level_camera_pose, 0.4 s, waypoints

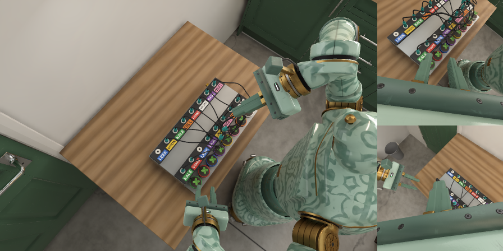R 143 516 213, -67 72 -20, -29 -1 96, 0. L 87 745 49, 9 70 70, 99 0 -13, 30. Base. Camera 1030, 5 95 32, 100 -5 0
R536629303433572480471499596000 L522686262509570570599500487030 B500500500

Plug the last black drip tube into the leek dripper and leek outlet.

R534634285432571484476500597000
